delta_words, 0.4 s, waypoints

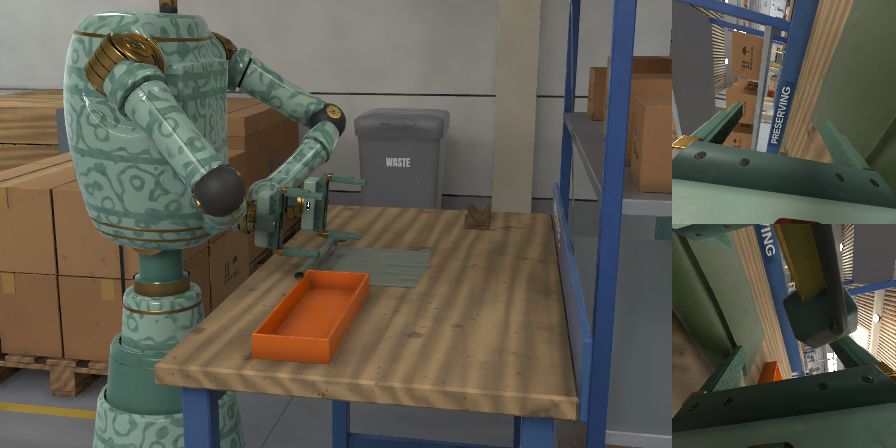R -43 401 1722, 97 8 -22, 8 -100 -1, 110. L 48 394 1843, 97 8 -21, -7 100 3, 110. Base. Camera 1359, 0 23 97, 100 0 0

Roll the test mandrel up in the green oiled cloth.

R down 7 tipaway 0 L right 0 tipaway 0 B500500500
